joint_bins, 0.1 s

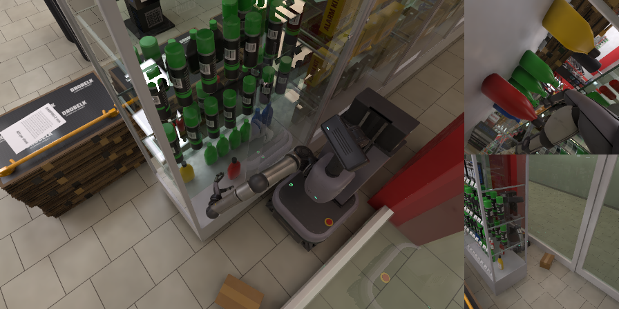R joints 105 2 -18 61 -43 -108 59, 392 -359 142, -99 -1 -17, 0 -100 10, 74, tips 13 -5 104, 17 80 107, 3 83 105, -10 84 102. Torso joints 192. Camera 763 141 1496, -32 -39 -86, -77 63 0

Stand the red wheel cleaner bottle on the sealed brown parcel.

131 129 128 134 128 133 130 237 128 128 128 128 128 128 128 128 128 128 128 128 128
